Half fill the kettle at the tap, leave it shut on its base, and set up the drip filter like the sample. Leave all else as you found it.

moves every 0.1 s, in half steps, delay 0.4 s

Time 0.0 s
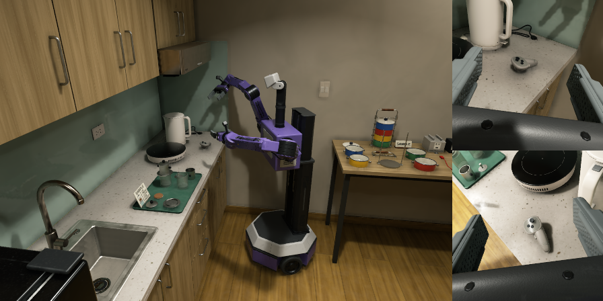C523 R470635809441550436430508571094e539617769 L483662702463507593593505537094e571651601

hold
R498500499
R494500498499500502500
R483500493497500505500
R470502490494498509500e497500505
R455504484491498512500e496500507
R441506480490500516500e495500511
R428508477487500519500e493502511
R414510473486502523500e491502512
R403514468483506524500e488502513
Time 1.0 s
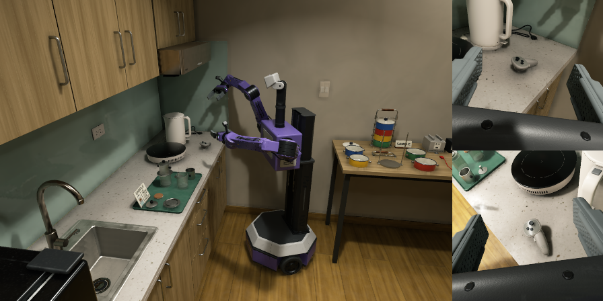C523 R467636808440546435430508571094e539617770 L483662702463507593593505537094e571651601

R391518465483508526500e486502515
R384526463483512526500e486504515
R378534459485516527500e483504516
R375544456487522526500e485504517
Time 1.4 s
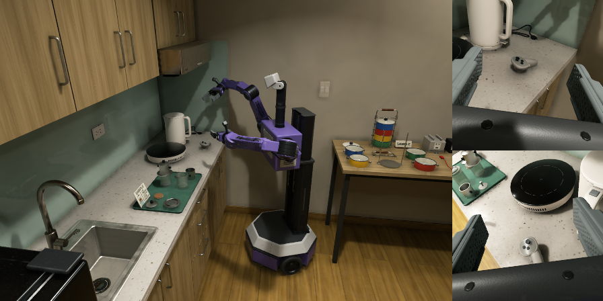C523 R455637804435535432429505570094e537618772 L483662702463507593593505537094e571651601

R376554452490526522500e485504517
R378566447493530517500e485506519
R384580440499532510500e485506519
R392592432505532503500e485506519
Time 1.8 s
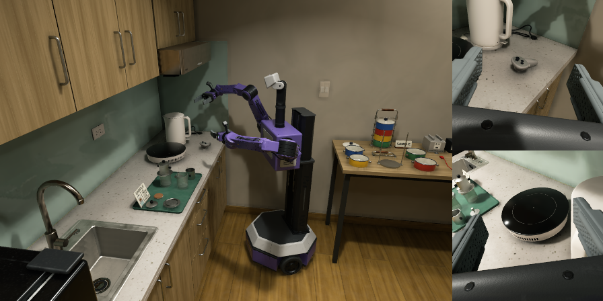C523 R437641798427519434433502575094e535618775 L483662702463507593593505537094e571651601

R405602423511532497500e485506519
R417610414517532490500e483506516
R433612401523528483500e484508512
R446610390530524479500e483510508
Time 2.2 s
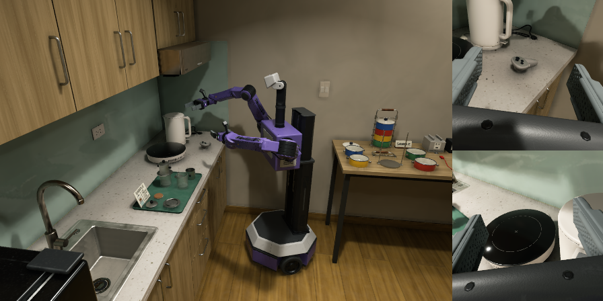C523 R421650791418512444444500583094e532619778 L483662702463507593593505537094e571651601

R457622381534520472500e477514502
R454628378536518466500e467520499
R454634376536514460500e460526495
R478518511499500498500e499500502
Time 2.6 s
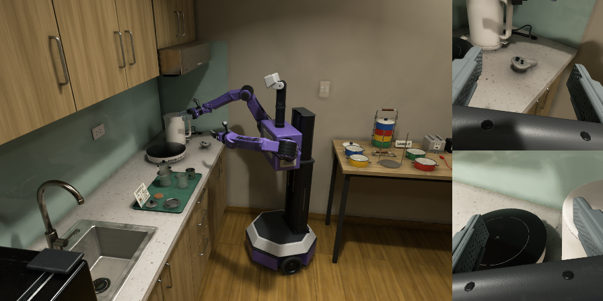C523 R408663776410518461459491591094e531619780 L485662702463507593593506537094e570651601

R486506538489496501500e504496516
R495490573478496505500
R500506537
hold
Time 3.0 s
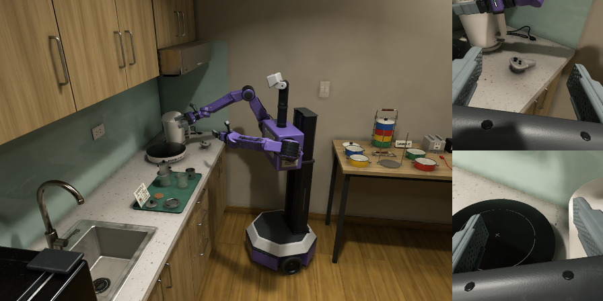C523 R404670756409530473464471589093e529621772 L485662700463506593593506537094e571651601

R495520497
hold
R495520505
hold
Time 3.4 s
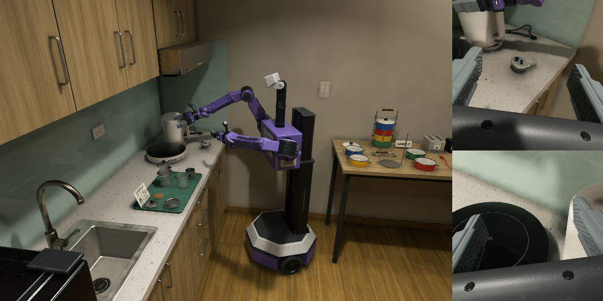C523 R404666766407523470464474590094e531620776 L484662703463507593593506537094e570651601

R497518510
R497514512
R497510518
R499508520
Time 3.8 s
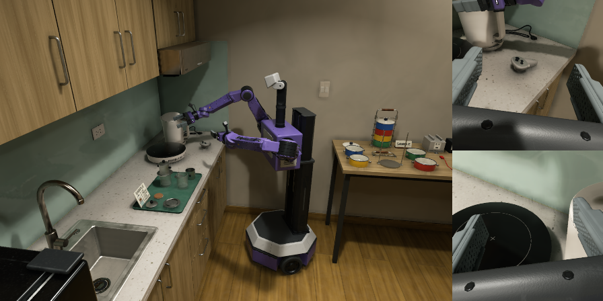C523 R404666765408523469464476590094e531620776 L484662702463507593593506537094e570651601

R498504522
R501498521
R501484519
R507470514
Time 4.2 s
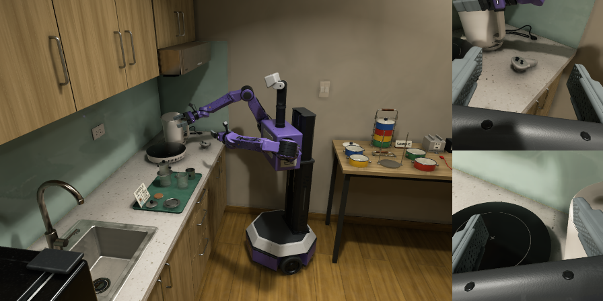C523 R404666766408524469464476590094e531619778 L484662702463507593593506537094e571651601

R510454511
R513444506
R512452503
R508470502
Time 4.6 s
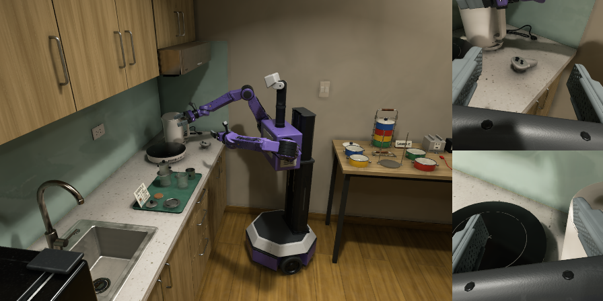C523 R404665769408525469464477590094e532618781 L483662702463507593593505537094e571651601

hold
hold
hold
hold
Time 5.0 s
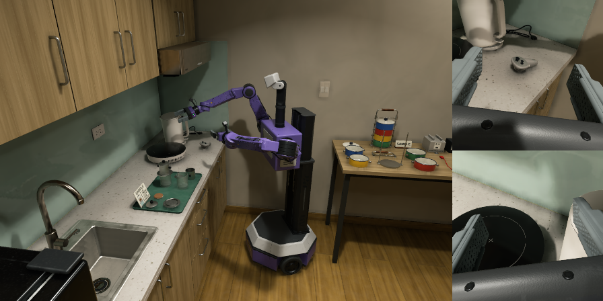C523 R406657770408526469464479591094e536616784 L483662702463507593593506537094e571651601

hold
hold
R500492500e500490492 L500490500e500490500
R500476500e500476492 L500476500e500476500
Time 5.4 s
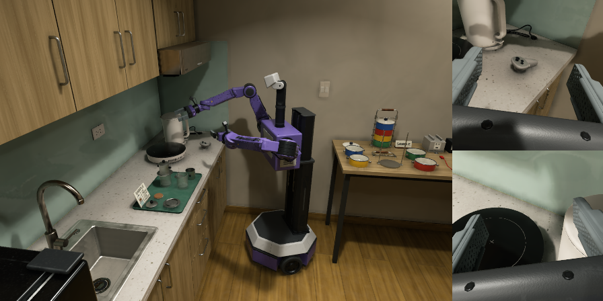C523 R406656770408526469463479591094e536616785 L483662702463507593593506537094e571651601

R500458500e500458494 L500456500e500458500
R500440500e502446501 L502440501e502444501
R502432501e503440503 L502432501e501436502
R500430500e503438503 L502430501e501436502
R500434500e502438501 L500436500e502438501
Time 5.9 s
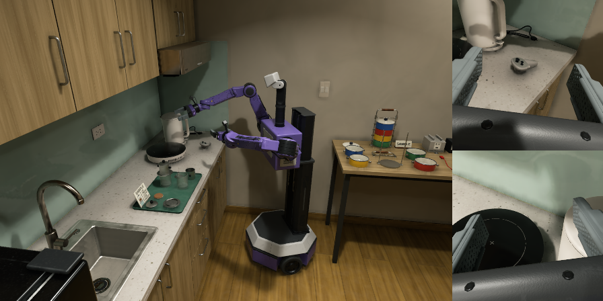C523 R406652770408526469463479591094e537614784 L483659702463507593593505537094e571649601

R500434500e502438501 L500436500e500438500
R500438500e500438500 L500440500e500440500
R500440500e500438500 L500440500e500440500
R500440500e500440500 L500440500e500440500
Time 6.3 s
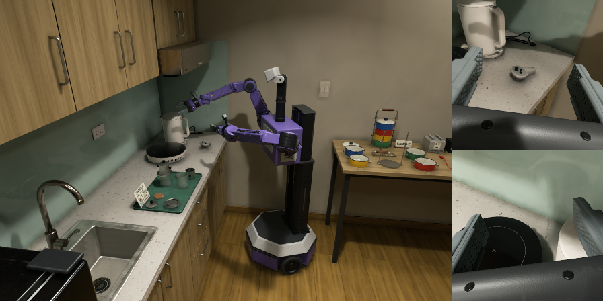C523 R406643770408526469463479591094e537605784 L483649702463507593593506537094e571639601

R500442500e500440500 L500442500e500440500
R500444500e498440499 L500444500e500442500
R500452500e497442495 L500452500e497446497
R500466500e497456495 L500468500e497460497
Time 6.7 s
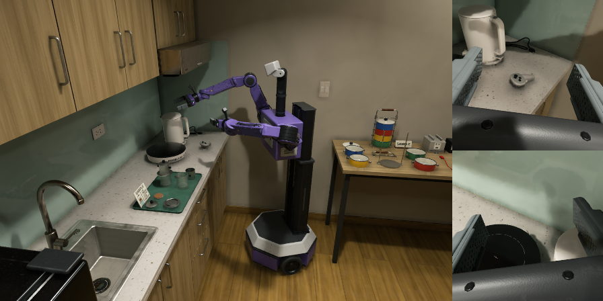C523 R406633770408526469463479591094e537595784 L483639702463507593593506537094e571630601

R500482500
R500494500 L500494500
hold
hold
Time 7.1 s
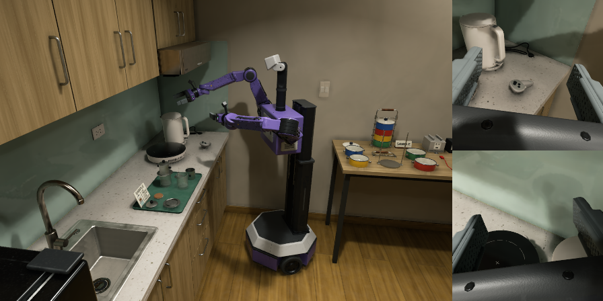C523 R406626770408526469463479591094e537587784 L483632702463507593593505537094e571621601

hold
B501500500
B509500500
B524500500
B540500500
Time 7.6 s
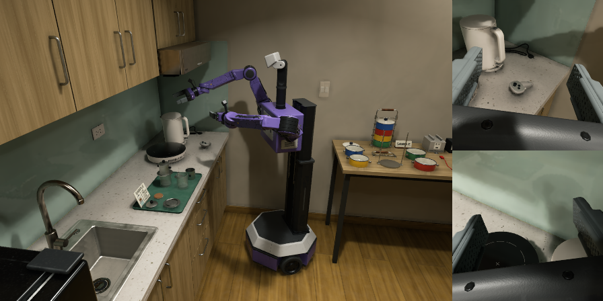C523 R406626770408526469463479591094e536585784 L483632702463507593593505537094e570620601

B553500501
B560500501
B562500500
B558500500
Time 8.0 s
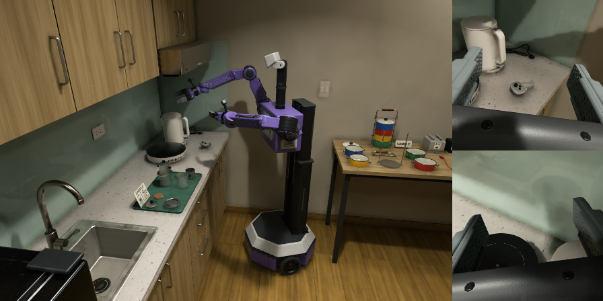C523 R400624769408525469464479591094e529585782 L477631701463507593593506537094e563620600

B549500500
B535500500
B518500500
B505500494
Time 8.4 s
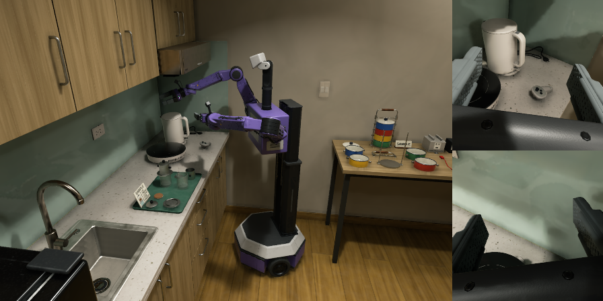C523 R377626764409526469463479591094e505585778 L454632696463507593593505537094e540620595

B500500481
R511494505 B499500461
L499500504 B500500444
R494506509 B500500433
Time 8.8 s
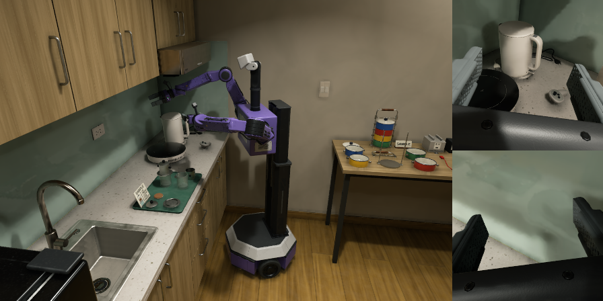C523 R364626762409526469463479591094e496585776 L441632694463507593593505537094e530620593

L496500507 B500500428
B500500429
B500500435
R502498499 B500500447
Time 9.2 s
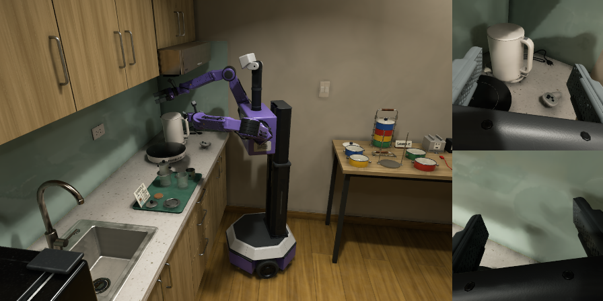C523 R372625782406526479474479594094e504585783 L441632706473507596596505526094e513620598

R497502497 B500500464
L497502495 B500500483
R498500493 L500500494
hold
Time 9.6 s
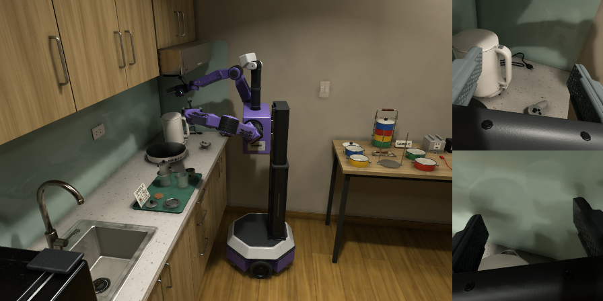C523 R387625816403525497492479597094e517585792 L441631729492507599600506508094e492620607

hold
hold
R499500502
hold
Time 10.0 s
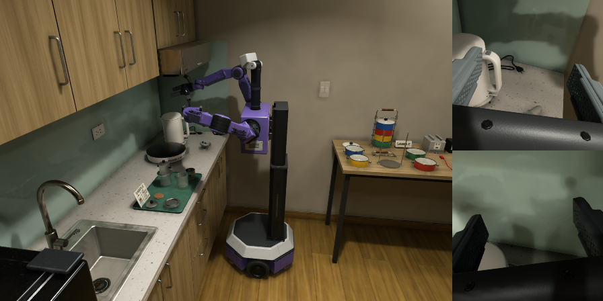C523 R392626824403526502496479598094e519585792 L441632734497507600600505503094e489620609

hold
hold
hold
hold
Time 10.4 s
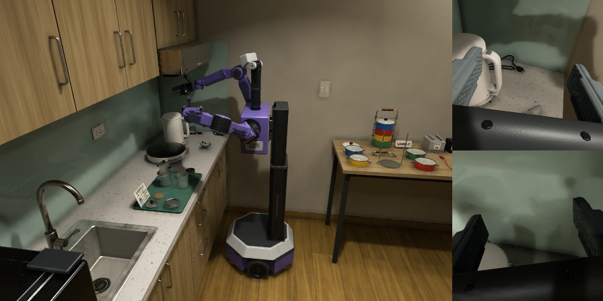C523 R391626823403526502496479598094e519585792 L441632734496507600600505503094e489620609

R492498498493504502461 L481508501496492499500
R487496494484506504500 L462516502495484497500
R480494489478510506500 L446522502493476496500
R476494487473510507500 L437526502491472495500
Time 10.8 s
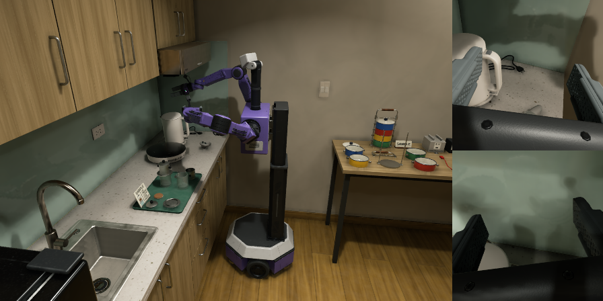C523 R391625823403526502496479598094e519585792 L441632734496507600600505503094e489620609

R475496485471512509500 L434528499491470495500
R474496483469512508500 L433528497489470495500
R473500476467514508500 L430530492489468495500
R470504471465514507500 L428530489489468495500
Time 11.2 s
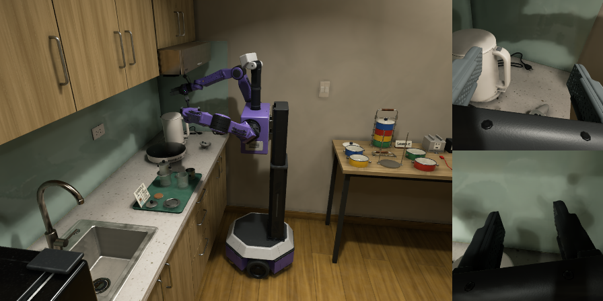C523 R389625822403523503501488599055e517586792 L434634734487510599599504512094e488619610

R468510465462512504500 L427532487489466495500
R466514456458512501500 L424532482488464497500
R464524441455510498500 L423534479486462496500
R464530426453510496500 L420536474486460498500
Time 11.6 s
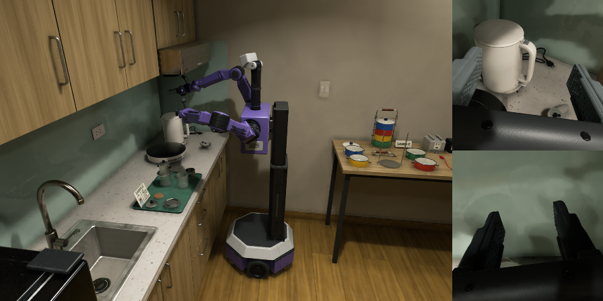C523 R384625818402520507508507599055e514587790 L423639733470517594595502530094e486617613

R466542404451506489500 L419536468484458498500
R467550382453500483500 L417536461484456498500
R477556359457494476500 L417536455484456500500
R487560346463488469500 L418534451484454500500
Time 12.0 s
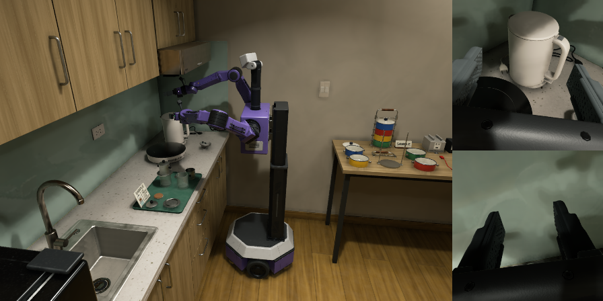C523 R380627811403522507513527595055e510589787 L412644731455523587589503545094e485615616

R505554336474480464500 L418534443483452502500
R522548334486472461500 L419530437483450502500
R538532349500468461500 L423528430482448504500
R552520373514466462500 L427524425482446506500
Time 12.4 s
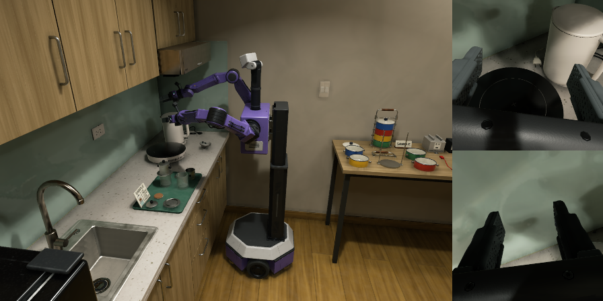C523 R375636792406533500516547587055e507591787 L400649724437530572577507564094e483613619

R561506413526466465500 L430520419482444506500e491474541
R563500451535470470500 L434514414481444507500
R561496489538476473500 L441508410481442509500
R557496519542482476500 L448504407481442509500
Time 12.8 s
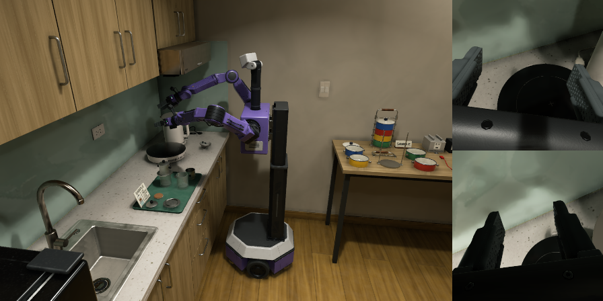C523 R380642767417553485513546588055e505593795 L386655713419535547555516582094e481611623

R554500545541488478500 L455498403482442512500
R551504563539492477500 L462492401482442512500
R548510575535498478500 L471486401484442514500
R548516583533502476500 L480480404483442516500
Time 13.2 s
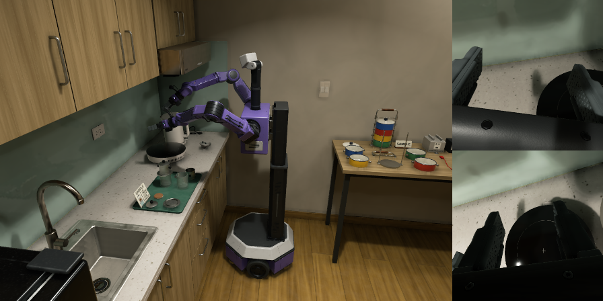C523 R388642763426566486508529595055e507593799 L378656701409534522531525592094e480607630

R548522585530504475500 L490476406485442519500
R550528586528506474500 L498472408485442519500
R551532582522506473500 L505468412487444519500e500476568
R550536577517508474500 L511464418487444519500
